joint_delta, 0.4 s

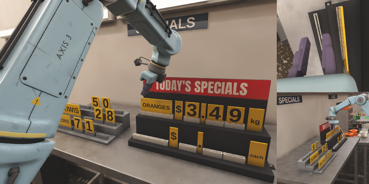R joints 3 27 -8 88 6 85 45, 585 10 224, 1 43 -90, 100 -1 0, 22. Torso joints 497. Base. Camera 30 -233 357, 87 44 -22, 44 -90 -3

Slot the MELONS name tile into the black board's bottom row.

R395483511559556394615500 B500500500
